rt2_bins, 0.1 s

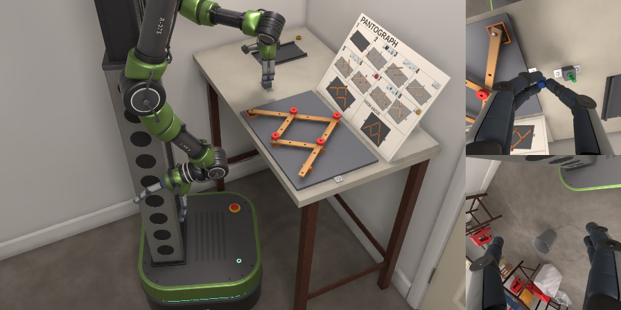R -82 -238 718, -52 -11 -85, 85 -6 -52, 126, tips 0 -75 146, 12 74 147, -12 74 147. L 287 169 896, 0 1 -100, -3 100 1, 4, tips 0 11 145, 12 -10 146, -12 -10 146. Base. Camera 127 -1245 1869, 1 73 -69, 100 -6 -4

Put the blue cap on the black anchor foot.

0 128 128 128 128 128 128 0 128 128 128 128 128 128 128 128 128 119 110 127 128 128 108 255 128 128 128 128 128 128 128 128 128 128 128 128
